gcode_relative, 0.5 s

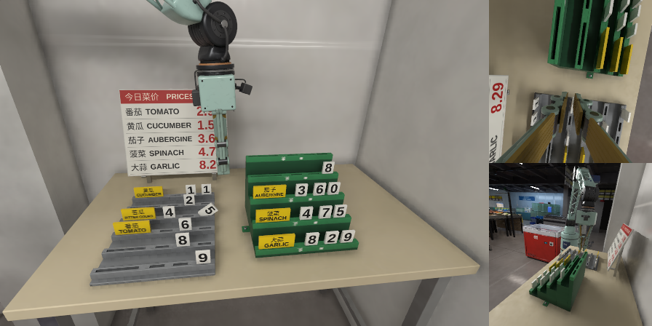R 799 394 172, 5 0 -100, 0 -100 0, 14. Base. Camera 783 -219 456, 11 90 -41, 99 -12 1

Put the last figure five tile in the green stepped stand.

G91 G1 X-32.7 Y-12.9 Z-64.8 A-0.3 B15.5 C0.0 S14.0
